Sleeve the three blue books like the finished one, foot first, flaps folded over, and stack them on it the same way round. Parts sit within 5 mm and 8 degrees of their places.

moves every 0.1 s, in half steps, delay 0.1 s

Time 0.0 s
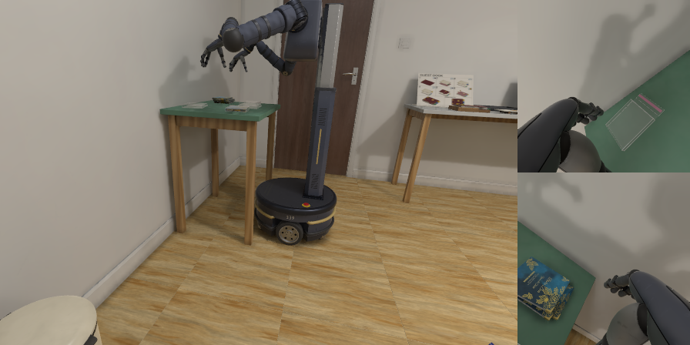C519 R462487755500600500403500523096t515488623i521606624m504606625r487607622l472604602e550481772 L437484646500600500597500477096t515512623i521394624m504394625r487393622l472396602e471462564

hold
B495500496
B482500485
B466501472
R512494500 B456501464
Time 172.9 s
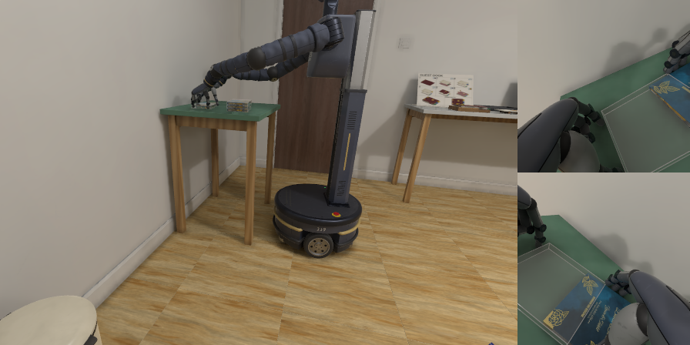C519 R421536675495597478401492488096t516488623i521599624m504602625r488600621l471600605e523491718 L419538631499598521600503493044t515494625i515413626m506456574r490460566l479461560e498479560

R491476552492516514500t500512503i500494501m500503501r500498500
R483484564489522518500t500511501i500495500m500502500r500499500l500499500
R480490569486526521500t500497498i500501499
R478492569486528521500t500497498m500497499r500497500e527510524
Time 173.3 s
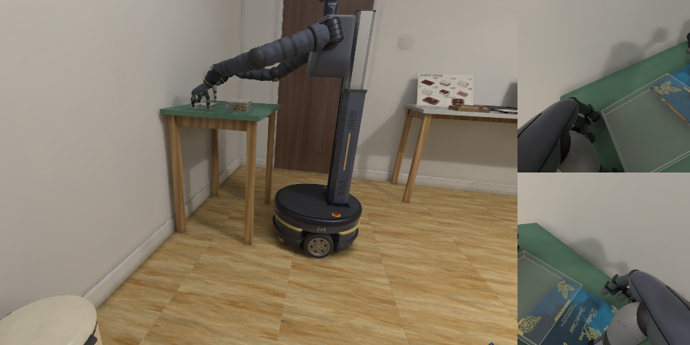C519 R419532685484595474401484500080t515501626i521590626m504602626r488597621l473594607e527492723 L419538631499598520600503493044t515494625i515413626m506456574r490460566l479461560e498479560

R480498567489524518500t500499499m500496500
R481506560491520516500m500495500
R486520533494512511500m500495500
R489524504t500517501i500491501
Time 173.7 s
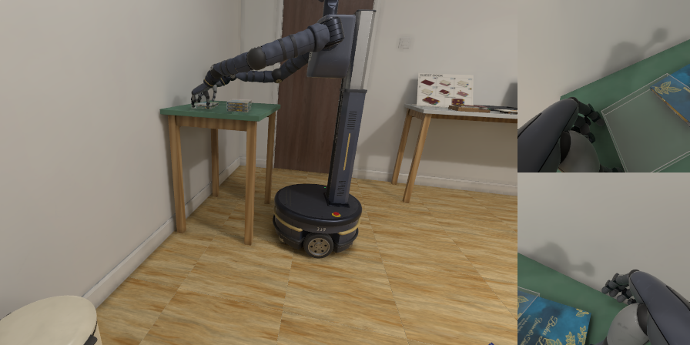C519 R413532700465589470407470521080t515500625i521593625m504596625r488594621l473592608e531495726 L419538631499598520600503493044t515494625i515413626m506456574r490460566l479461560e498479560

R493520471500502502500t500501500i500500501 L500502502
R494510446t500496499i500502500
R496504434 L500500502
R496500432t500494499 L501502504
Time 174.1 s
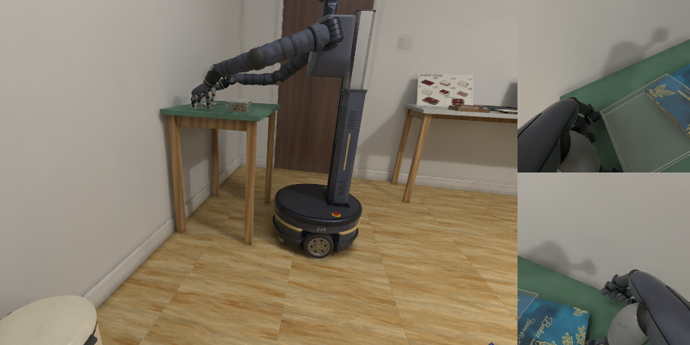C519 R412535695463588470408469522073t515504625i521592626m504594625r488594621l473592608e530498722 L419539631499598520600503493044t514494625i515413626m506456574r490460566l479461560e498479560

R496500434
R496502436t501498500 L501502504
R498502443 L501502506
R499504451 L500500510t501496500i500504500m500500499r500500499l500500499
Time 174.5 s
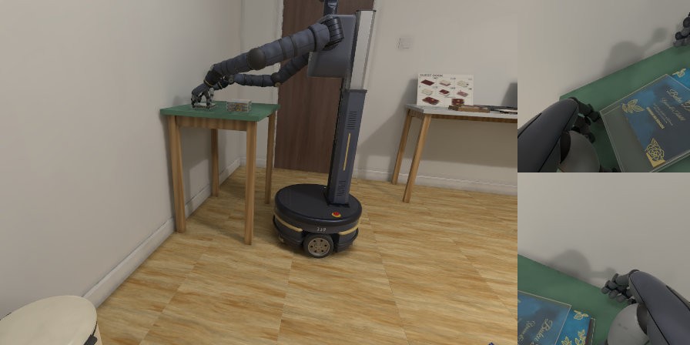C519 R411535680463588470408469522078t514500624i521593625m504594625r488594621l473592608e528501714 L419539631499598520600503493044t514494625i515412626m506456574r490460566l479461560e498479560

R498504466 L501500514t502489500i501511500m500500497r500500497l500500498
R498504480498500500500 L501498514t502482499i502518499l501500497
R501502492492498501500t503499500 L501488514496502501500t502487499i502512499m500500497r500500497
R499498496487496504500t505499501 L501474516492502499500t502499500i501501500m500500497r500500497l501499497
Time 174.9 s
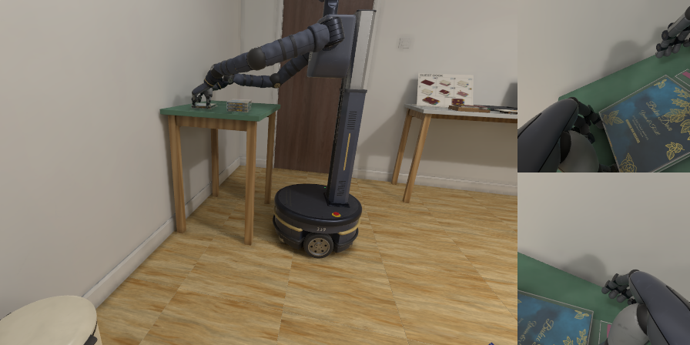C519 R411535673464588469407469522078t510500624i521593625m504594625r488594621l473592608e527502710 L419538632499598520600502493027t513482624i514423625m506456572r490460564l479461557e497479562

R500494500479492510500t508499501 L504460520486502501500t501513500i500490500m500500497r500500497
R502492502472490513500t509499501 L504450524480502502500r500499498l500499499
R503490504468490514500t511500501 L505446526478502502500m500500501r500499501l500500501
R501490504468490512500t512500501 L503448526478502502500m500500503r500500502l500500502
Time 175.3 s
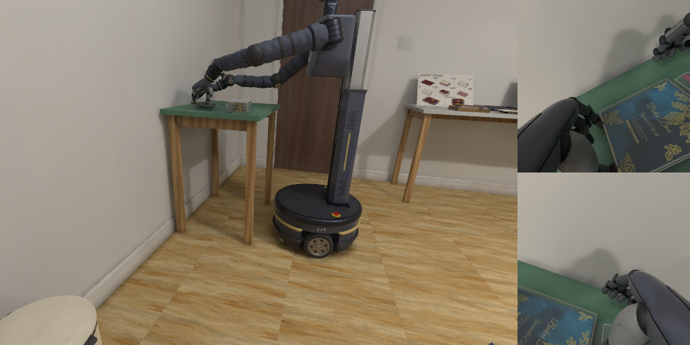C519 R411534673461580454408466520079t509499624i521593625m504594625r488594621l473592608e529501715 L419530634498600507600502493038t511489624i513416625m506456568r490459561l479460555e495473568

R500492502474490511500t514501501 L502458524480502502500
R498492502479494508500 L504468524486500501500m500500502r500500502l500501502
R496492503481496508500t514502500 L504476522488500500500
R496494501481496508500t515503500 L504478522488502500500
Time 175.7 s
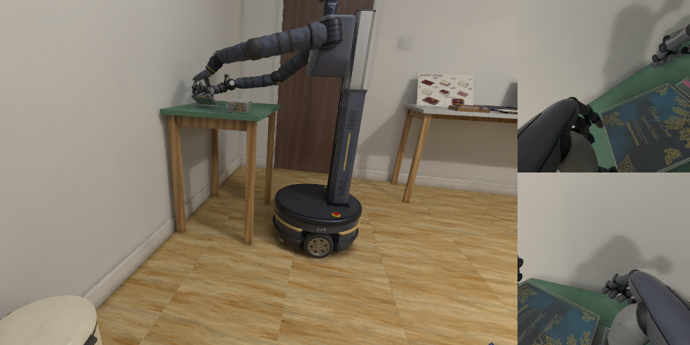C519 R411533674460569440409464520080t511498624i521593625m504594625r488594621l473592608e529497720 L419523637498600495600502493039t510491624i513416625m506456571r490459563l479460557e494468573

R496498499481496506500t515503500 L504480522488502500500
R498502500481494506500t515504500 L504484524488500500500
R497504496 L505496517
R499506492502504500500t514504501 L505516505506502499500
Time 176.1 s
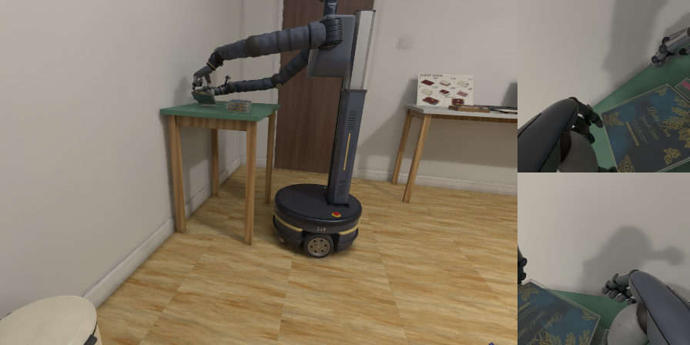C519 R411533675460559430410462520079t514499624i521593625m504594625r488594621l473592608e530503714 L419519640497599485600502492040t510491624i513416625m506456572r490459564l479461558e494465581

R496502487511508496500 L503530495514502499500e499512472
R496500487515510493500e490468532 L503532493516502499500e501516469
R497498486513510494500e485462531 L504526497514502499500
R497498484513508494500t511503500e489474516 L504524497514502499500
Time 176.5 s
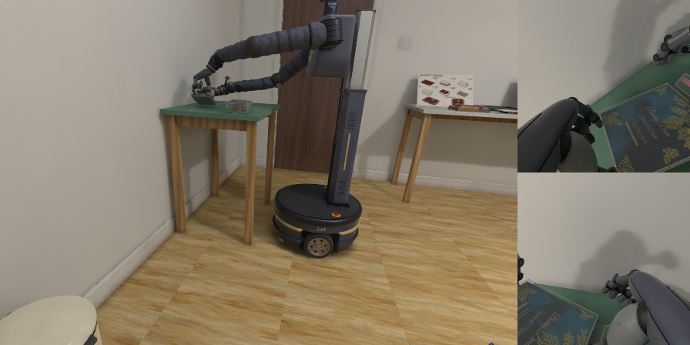C519 R411534675459567437409463520078t516501624i521593625m504594625r488594621l473592608e529498719 L418523637497600492600502492040t509491624i513415625m506456572r490459564l479461558e494468575

R497498482515508493500t511502500e495500493 L504526497516502499500
R493500483519510492500t511501500 L503532495520502498500
R493500483523512490500t511500500 L503538493524500498500
R495502483526514489500 L503542495526500497500
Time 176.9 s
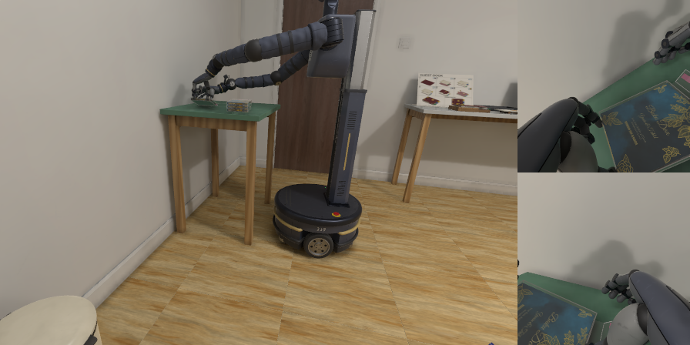C519 R411535674460577450408465519077t516502624i521593625m504594625r488594621l473592608e528499717 L418529635498600503600502493040t509491624i512415625m506456572r490459564l479461558e495473568

R495502485526514489500t511500501 L503544495526502499500
R496502491521512492500 L503536495520502500500
R496500499515510493500t510499500 L503524495514502499500
R498494511506506497500 L502510498510502500500
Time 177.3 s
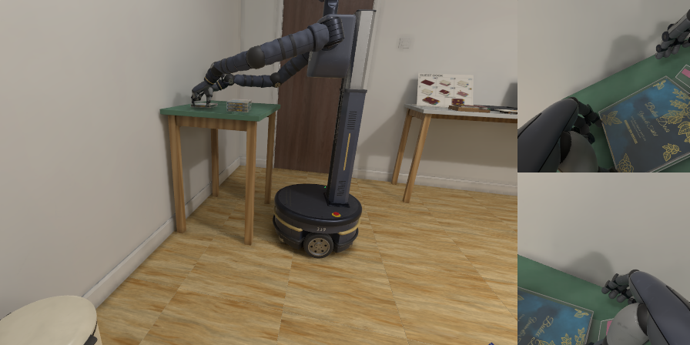C519 R411535673463586466407468520077t517502625i521593625m504594625r488594621l473592608e527501712 L419537632499599517600502493040t510491624i513415625m506456572r490459564l479461558e497478563

R500486522498502500500 L501504496
R503476536491498504500t504499500 L501502494m500500501r500500501
R503470548485496505500t500499500 L499500496
R502484555482494503500t493500500 Lt501502500i501499500m500500502r500500502l500500502
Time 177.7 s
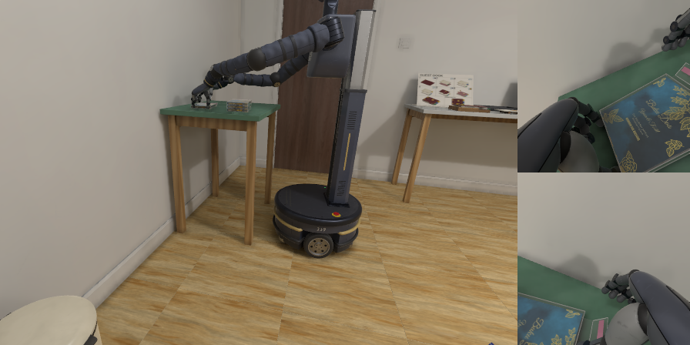C519 R411532678463587466407469521078t525500625i521593625m504594625r488594621l473593608e528500715 L419539631499598521600502492042t514492624i514414625m506457572r491459564l479461558e498480560

R502504555482494503500t492500500
R502520542484496503500t493500500
R503524526490498502500
R500516512
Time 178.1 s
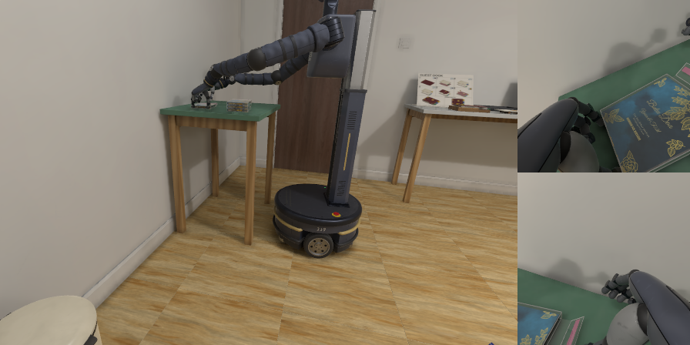C519 R411532688463581454407469521078t517500625i521593625m504594625r488594621l473593608e530497722 L419539631499598521600502492043t515494624i515413625m506457574r491459566l478461560e498480560

hold
Lt500500501
hold
R502500498
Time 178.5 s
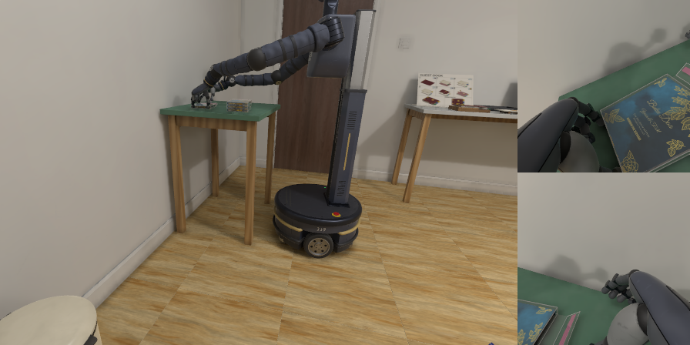C519 R411534690463580453407469522078t515500625i521593625m504594625r488594621l473593608e530497722 L419539631499598521600503492044t515494624i515413625m506457574r491459566l478461560e498480560

R503506493500502500500 L498502500500502500500
R502510489498504500500 L494502499500504500500t500501500
R501508482
R498502476500502500500
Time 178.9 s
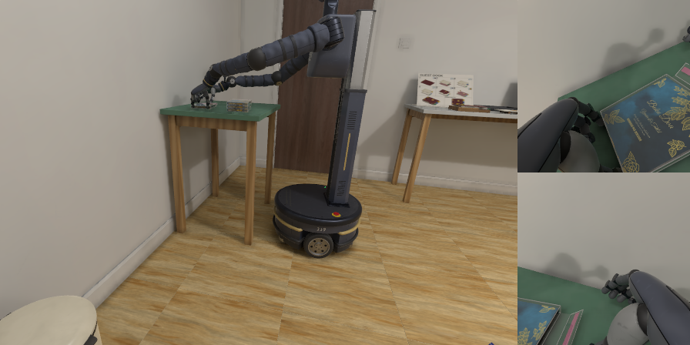C519 R412535688462580453408469523078t515500625i521593625m504594625r488594621l473593608e531498721 L418539631500598521600502491045t516495625i515413625m506457574r491459566l478461560e498480561

R499500472 L500500500t499499499
R499498470 Lt499498499
R499492470
R496486468
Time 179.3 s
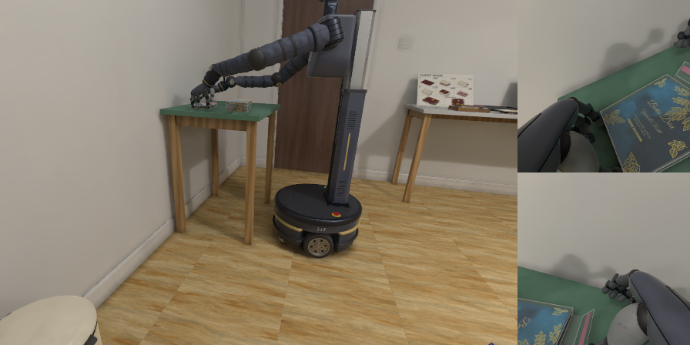C519 R411535682462580454408469524078t515500625i521593625m504594625r488594621l473593608e530500718 L418539631500598521600502491044t515494624i515413625m506457574r491459566l478461560e498479561

R498478466
R497474462
R497486462
R498498466
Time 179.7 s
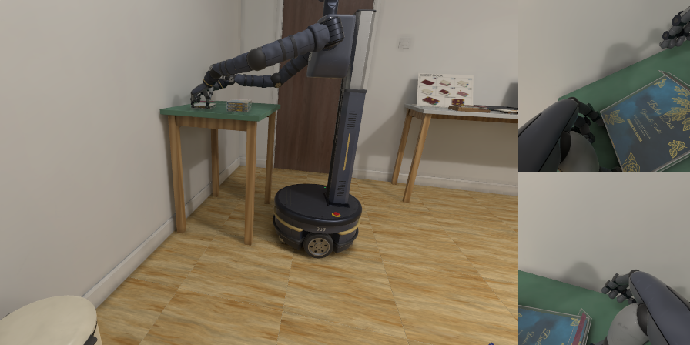C519 R411531673461580453408469524078t515500625i521593625m504594625r488594621l473593608e528502713 L418539631500598521600502491043t515493624i515413625m506457574r491459566l478461560e498480561

R499504474
R499502484
R499488506e498492511
R502476524 Li500499501
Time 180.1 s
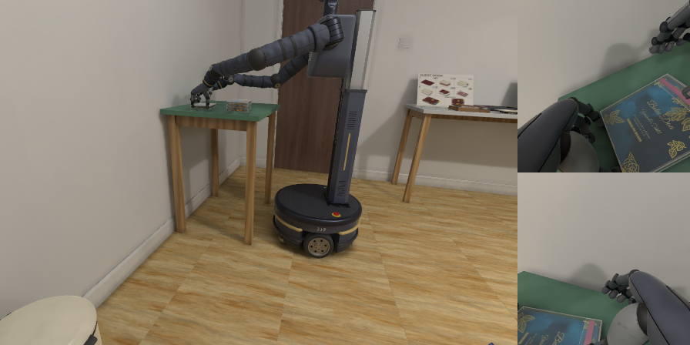C519 R410531670462580453408470524078t515500625i521593625m504594625r488594621l473593608e528502711 L418539631500598521600502491043t515493624i515413625m506457574r491459566l478461560e498480561

R504484544
R503506550 Lt501501501
R503528538 Lt500501501
R501538516
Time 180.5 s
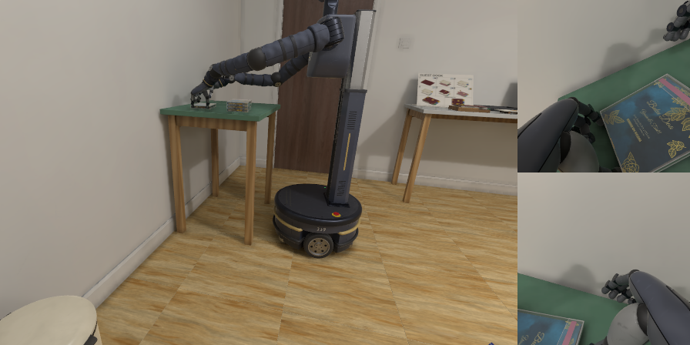C519 R411529678461580454408469524078t515500625i521593625m504594625r488594621l473593608e529500717 L418539631500598521600502491044t515494624i515412626m506457574r491459566l478461560e498480561

R499534496
R499518482 Li500500499
R499508486 Lt500499499
R501502494
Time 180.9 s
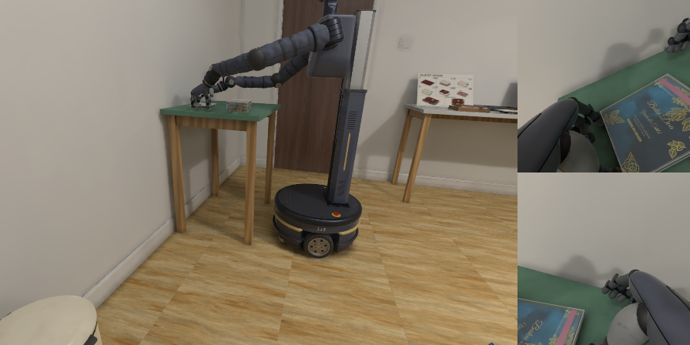C519 R411535677462580453408469524078t515500625i521593625m504594625r488594621l473593608e529501716 L418539631500598521600502491044t515494625i515413625m506457574r491459566l478461560e498480561

hold
R500500500
hold
Rt499500499 L499500496
L499502492
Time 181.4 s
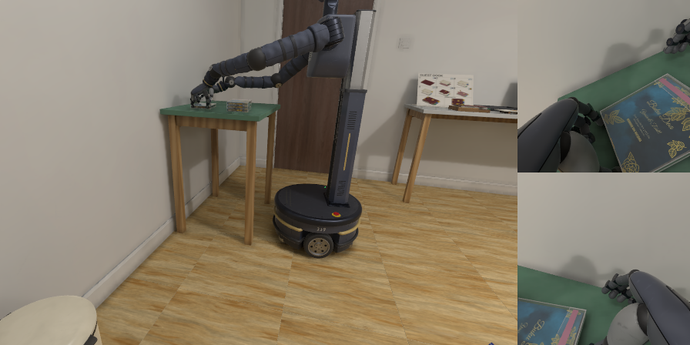C519 R411535677462580453408469524078t516500625i521593625m504594625r488594621l473593608e529502715 L418539631500598521600502491044t515493624i515412625m506457574r491459566l478461560e498480561

L500502490
R500500498 Lt499501501
R500502490 L501502504
R499502482t500500501 L501502516
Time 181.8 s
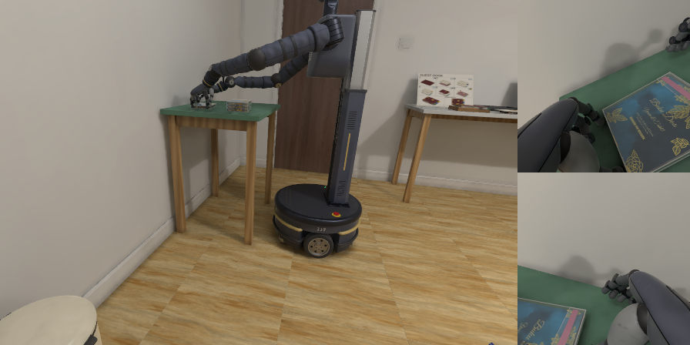C519 R411535677461580454408469524078t515500624i521593625m504594625r488594621l473593608e529502715 L418539630500598521600502491043t516493624i515412625m506457574r491459566l478461560e498480559

R498502480 L502502524
R499500482 L502502522
R499492484t502500500 L501490518500502500500t502500500i501501501
R500478488t505499500 L501476516t504502500i502502501e496484501
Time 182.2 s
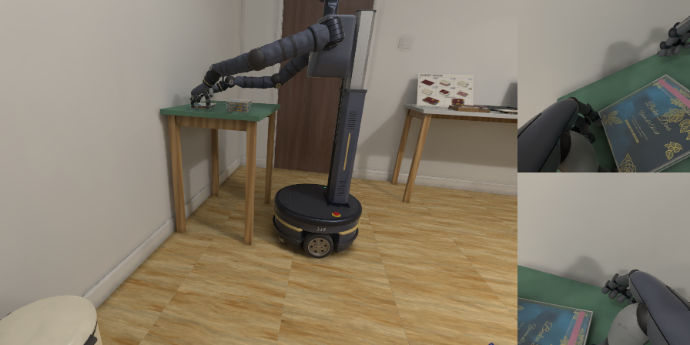C519 R411535674462580454408469524077t511501624i521593625m504594625r488594621l473593608e529502713 L418539632500598520600502491045t512494625i513412625m506457574r491459566l478461560e498480562

R499458492t509499500 L503456514t504496500i502508500m500500499r500500499l500500499e493476493
R499442494498502502500t512500501 L504444509t504487500i503516500m500500497r499500497l501500497e492474491
R501434492t514501501 L503436508t504477499i503523498e494472489
R500434490t516502501 L504438509t504483499i503515499m500500497r500500497l501499497e493472493
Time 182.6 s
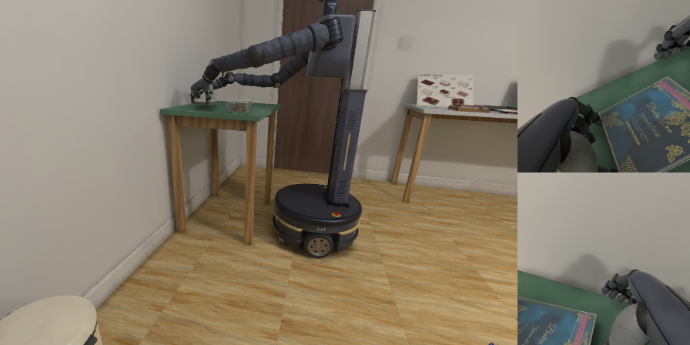C519 R411528674462580454408469523080t506499623i521593625m504594625r488594621l473593608e528501714 L418531633500598520600502491039t512491624i514417625m506456573r490459565l479461559e496476561

R499446492t517503501 L504448511t502499500i502500500m500500497r500500497l501499497e495476495
R499462492t517504501 L504462511t500507501i500494501m500500502r500500502l500500502
R499476492t516504501 L504476509t499516500i501485500m500500505r500500502l500501504
Rt515504501 Lt500514500i502487500r500500502
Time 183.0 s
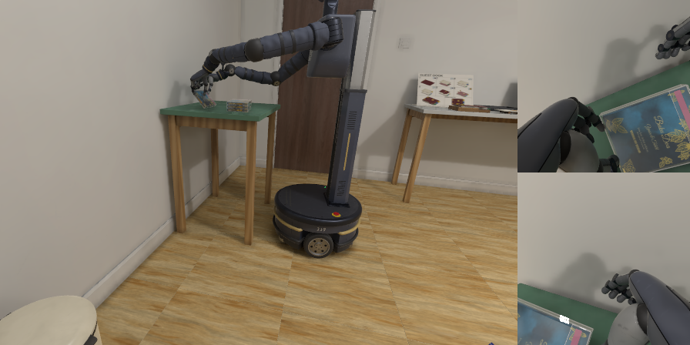C519 R411518674461580455408469523080t512498624i521593625m504594625r488594621l473593608e527498716 L417521633500598520600502491026t515480624i514422625m506457570r490459562l479460556e495471559

R499494492t514505501 Li503491500r500500502
Rt511505501 Li504498500
Li505503501
Rt508505501 Li506506501
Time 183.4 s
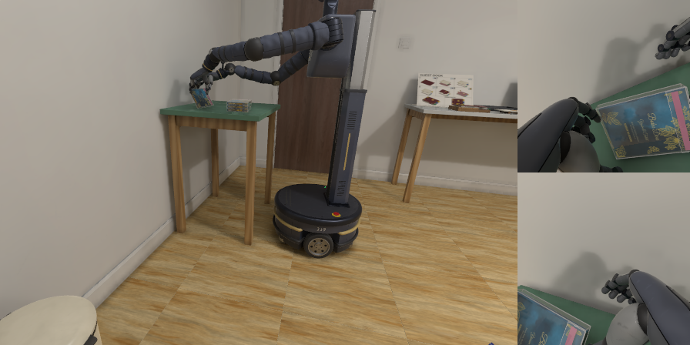C519 R411517673462580454408469523079t518499624i521593625m504594625r488594621l473594608e527498716 L417520633500598520600502491048t515494624i512404624m506456575r490460565l479461560e495470559

R499496492 Li505508502
R495498493t507506500 L502498510502508502500i505510502
R491500496 L496500509502516502500i505511502
R487502496t508506500 L489504508502524500500i505511501
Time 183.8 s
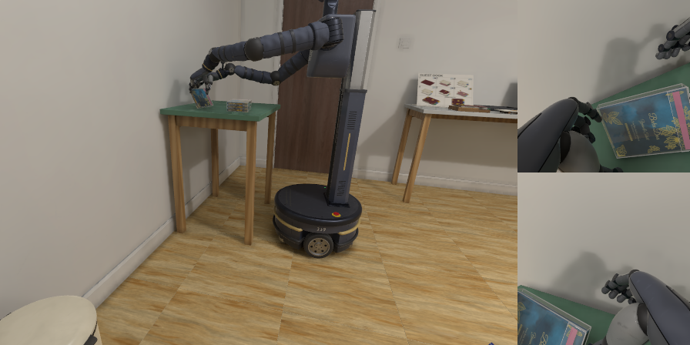C519 R410517674462580454408469523079t516499624i521593625m504594625r488594621l473594608e527498716 L417520633500598520599503489047t515494624i514407625m506456575r490460566l479461560e495470559

R483504497t508506501 L485506507502530500500i504510501
R482506499 L483508509502532500500i504509501
R482508499 L481508509502534500500
R480512500 L480510512502532502500i503505500
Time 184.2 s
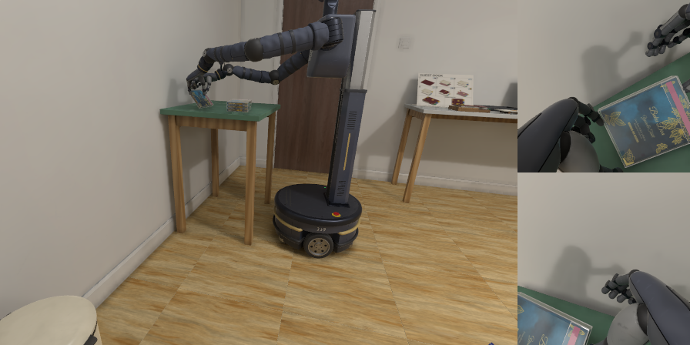C519 R407518675462580454408469523078t514500624i521593625m504594625r488594621l473594608e525496715 L413522632504598520596502470043t515494624i515415626m506456575r490460566l479461560e495471563

R480514500 L480512512502530502500i503503500
R482516499 L482516511500526500500i503500500
R485518497t510504500 L488518512500520500500i503498500
R491522496 L496522513502514502500i502497500
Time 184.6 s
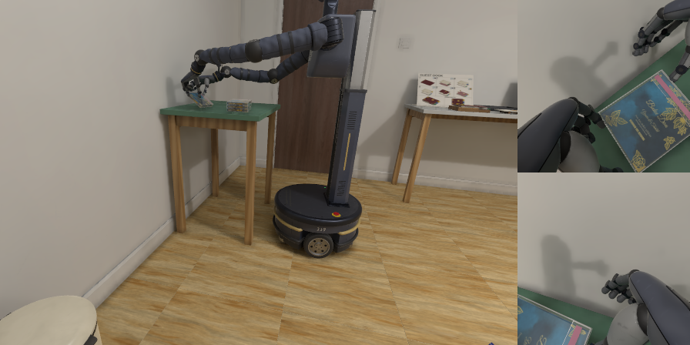C519 R404522677462580454408469523077t514501625i521593625m504594625r488594621l473594608e522495712 L408525632508598519588502453041t515494624i516419625m506456575r490460566l479461560e494471574

R497524492t510503500 L502524512i502496500
R500526490 L506526509502506500500i502495500
R502526487t510502500 L508524509
R504526489 L510524508i503496501
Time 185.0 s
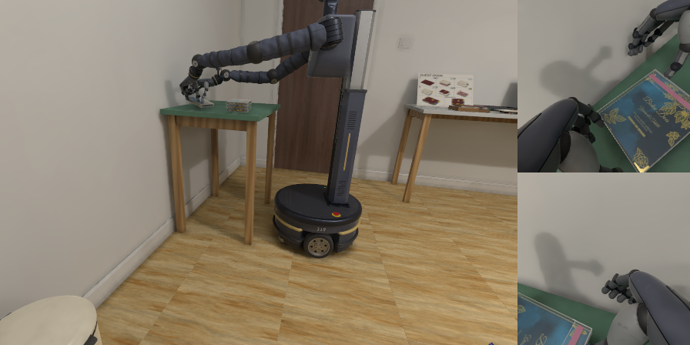C519 R403527677462580454408469523077t515502624i521593625m504594625r488594621l473594608e522496711 L407530632509598519587502450042t515494624i515416625m506456575r490460566l479461560e495472578

R504524489 L510522508i503496501
R502520489t510503501 L508520509
R500518490 L506518509
R499516494 L506514509
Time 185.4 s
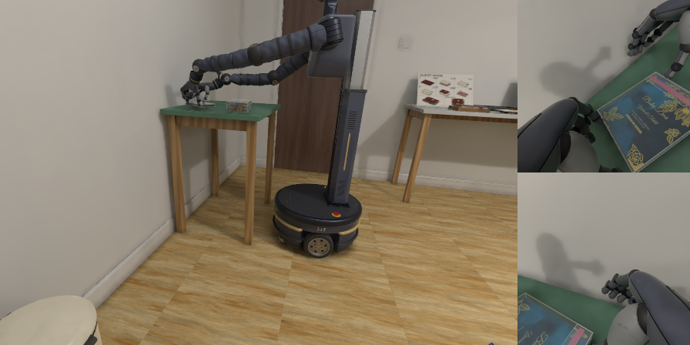C519 R404532676462580454408469523078t515500624i521593625m504594625r488594621l473594608e523498710 L408535632509598518586502450045t515494624i515412626m506456575r490460566l479461560e496474579

R499514496 L505512507
R502512498t509503500 L501508504
R503506504 L498504500i504500500
R504504509t507502500 L497500494i503501500
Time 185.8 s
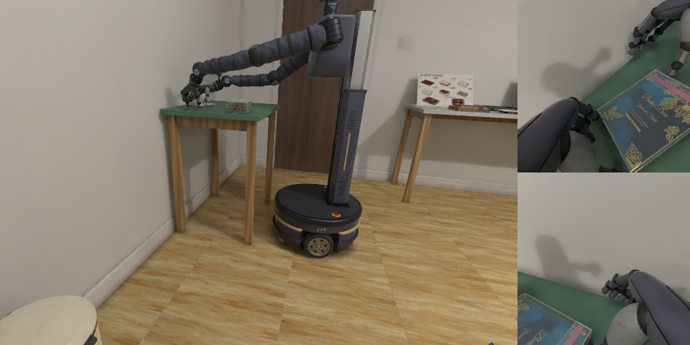C519 R405535677462580454408469523077t517501625i521593625m504594625r488594621l473594608e524498710 L408538631509598519586502450045t515494624i515411626m506456575r490460566l479461560e496474582

R504500511 L496500491
R504498509t501500500 L496498491
Rt494498500 L499498494i498501500e501498494
Rt492498500e499494506 Li497501500e498504490
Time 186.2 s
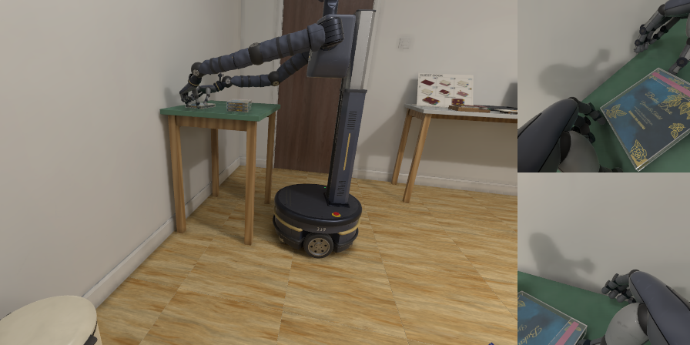C519 R406535679461580454408469524076t524503625i521593625m504594625r488594621l473594608e525499712 L407538629509598519586502449045t515494624i518412626m506456575r490460566l479461560e497472586

hold
Rt497499500
hold
R508502499500504500500 L500500500500498500500
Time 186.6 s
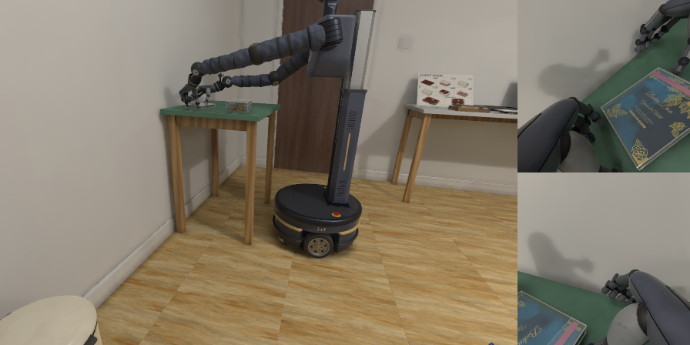C519 R406535679461580454408469524078t516501625i521593625m504594625r488594621l473594608e525498712 L407538629509598519586502449044t515494624i515413626m506456575r490460566l479461560e496473584

R514502497500510500500 L498502502500494500500
R524502496500520500500 L496502503500490500500
R534500496500528500500 L494502503500486500500
R538500497500532500500 L497504505500486500500
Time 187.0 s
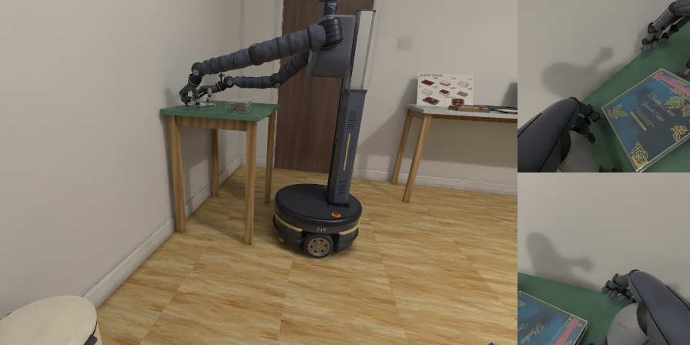C519 R408535679458580457410469531078t516501625i521593625m504594625r488594621l473594608e529504711 L407538630508598519588502452044t515494624i515413626m506456575r490460566l479461560e496473583

R534502496500532500500t499499500 L497504507500486502500
R521502490500524500500e522530464 L500504510500490502500
R507502482500514500500 L505504517500494500500
R496504478 L508504523
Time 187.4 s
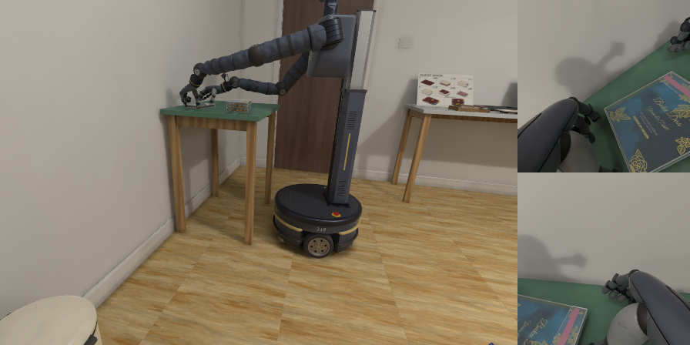C519 R415535678449580467419469550078t515500625i521593625m504594625r488594621l473594608e537514703 L406539631506598520592503461045t515495624i515413626m506456575r490460566l479461560e496475581

R492504479 L508504523t501499500
R495504483 L505504517
Rt504500500 L505504517
R496508491t507500500 Lt505499501
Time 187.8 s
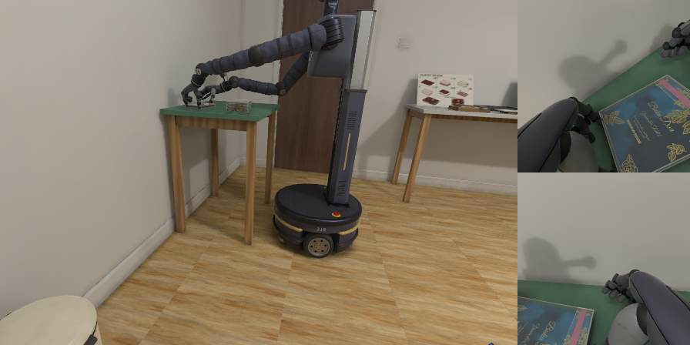C519 R414535675449580468420469552077t509501624i521593625m504594625r488594621l473594608e536514700 L407539634505598520593502463045t511494624i514413625m506456575r490460566l479461560e496475581

Rt509499500 Lt506499501i502500500
Rt510499500 Lt507498501
Rt511499500 Lt508498500i503500500
Rt512499501 Lt509498500
R497504492t513499501 L505500515
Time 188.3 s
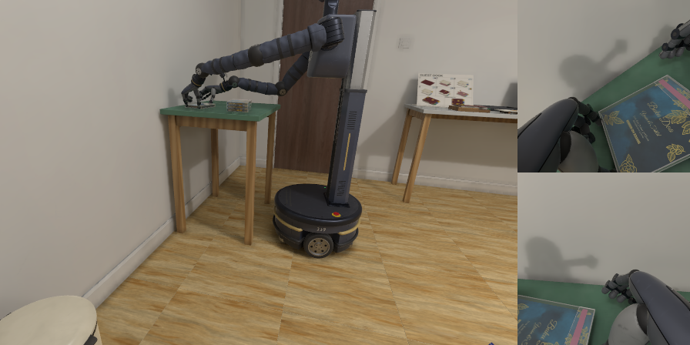C519 R414535675449580468420469551077t510501623i521593625m504594625r488594621l473594608e535514700 L407539634506598519593502463044t511494624i514412625m506456575r490460566l479461560e496475581

R497498492t513499501 L505496515t510499500i503501500
R497486492t514499501 L503484516
R496470491t515499501 L504468513t511499500i504502500
R498460488t517499501 L504462513i503502501
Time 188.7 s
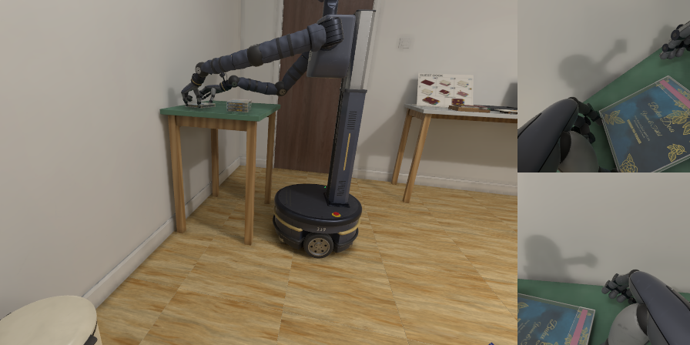C519 R414534675450581469419470551078t510500624i521593625m504594625r488594621l473594608e535514701 L407537634506598519593502462044t513494624i515412625m506456575r490460566l479461560e496474579

R498466488t518500500 L506468513t511499501
R498478488t519500500 L506478513
R498488488t520500500
Rt520500500
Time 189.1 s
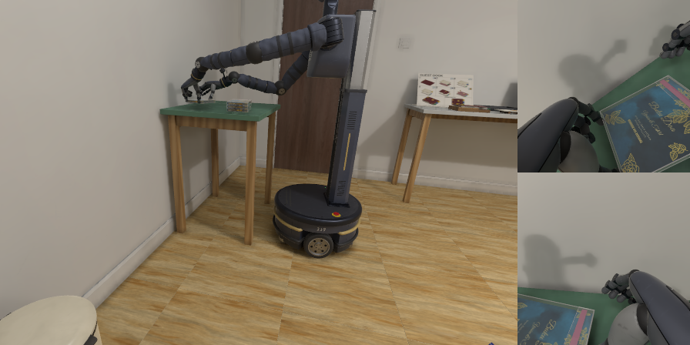C519 R414528675449580469420469551078t510500624i521593625m504594625r488594621l473594608e534513701 L407531634505598519593502462044t514494625i516413626m506456575r490460566l479461560e495472575

Rt521500500 Lt509498500i501501500
hold
R501492486t521500500 L509494515t508498500
R505486483t521500499 L515488514
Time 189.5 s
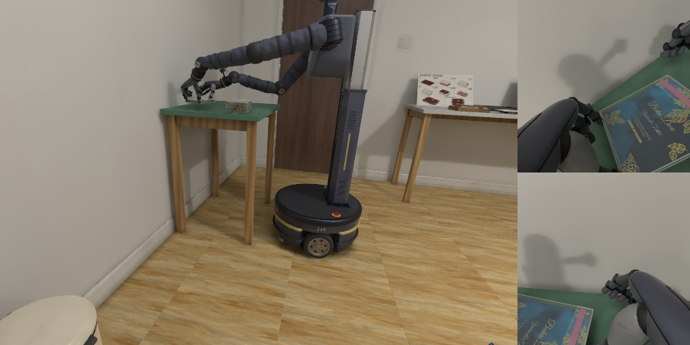C519 R414528676449580469420469551078t512501624i521593625m504594625r488594621l473594608e535513702 L407531634505598519593502462044t514494624i515413625m506456575r490460566l479461560e495472575

R513476479496498501500t522500499 L524476508502498500500
R524466473496496501500 L537466503502496500500t508498500e499498439
R533460470496496503500t522500499 L553462499502496500500
R543460468496494503500 L562462497504494499500
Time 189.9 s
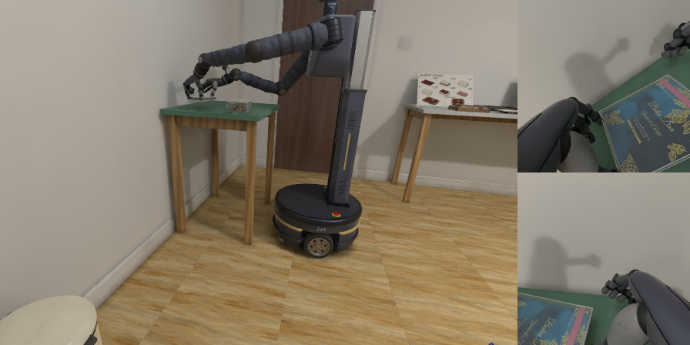C519 R418523674450581468418469548077t514501624i521593625m504594625r488594621l473594608e536513703 L412526632505598519594503465044t513494624i515412625m506456575r490460566l479461560e495471566

R548464465496492501500e519510513 L570466493504492499500
R554470462496492501500e523510514 L578472492502492498500t509498500
R556478461496492501500 L581478489502492498500t509498500i503502500
R560484461494490501500t521499499 L583484489502492498500
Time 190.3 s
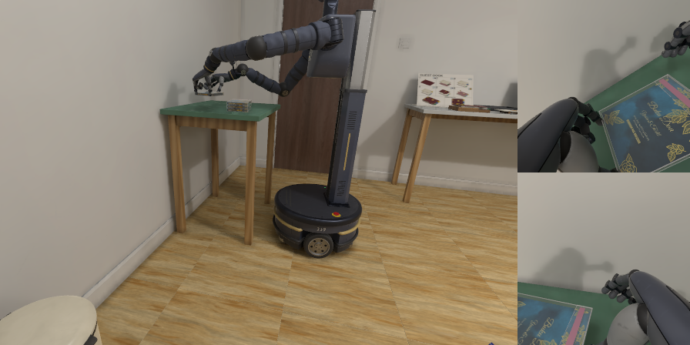C519 R429517669452581465415468543078t515501624i521593625m504594625r488594621l473594608e541515708 L426520627503598519596503472044t512493624i514412625m506456575r490460566l479461560e497470548

R562490458494490501500 L585490489502492498500
R562494458496490501500 L585494489504492499500t508498501i503503501
R562496458496490499500 L585496487504492499500e522502453
R563498456494490499500t521501500 L585498487502492498500
